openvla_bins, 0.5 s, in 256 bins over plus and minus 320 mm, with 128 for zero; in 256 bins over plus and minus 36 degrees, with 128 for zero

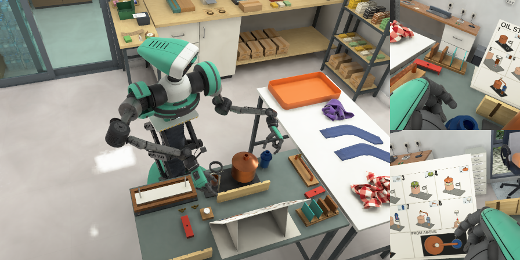R 99 278 1528, 71 49 51, 1 71 -70, 43, tips 15 7 125, 14 86 125, 6 43 74, -10 40 66, -22 39 60. L 426 111 1776, -51 86 -4, -78 -44 44, 35, tips 15 -12 125, 15 -80 126, 6 -43 74, -10 -40 66, -22 -39 60. Base. Camera 1466, 1 -71 -71

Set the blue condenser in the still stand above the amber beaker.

128 128 128 128 128 128 115 128 128 128 128 128 128 128 128 128 128 128 128 128 128 128 125 133 128 128 128 128 61 128 126 128 128 131 128 128 128 128 128 128 128 128 128 128 128 128 128
